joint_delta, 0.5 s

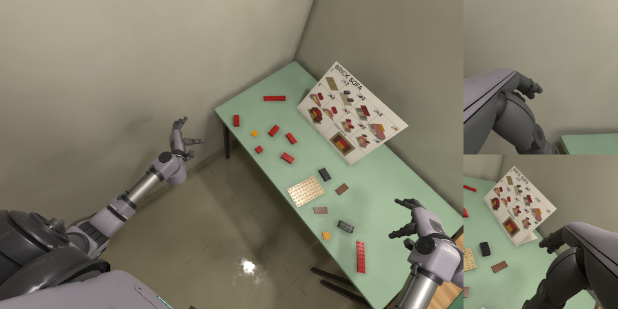R joints 11 24 89 35 -60 -9, 558 -385 318, 7 10 -99, 99 14 9, 96, tips 15 -12 123, 26 105 124, 5 106 125, -11 40 66, -27 38 60. L joints -15 19 95 124 34 -41, 463 401 246, 83 -5 -56, -23 -94 -25, 96, tips 15 12 123, 26 -105 124, 5 -106 125, -16 -106 122, -40 -102 103. Torso joints 742. Base. Camera 206 31 1049, 30 20 -93, 56 -83 0

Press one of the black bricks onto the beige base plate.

R486520529439449539500t500500500i500500500r500500500l500500500 L500500500499501500500 B500500500
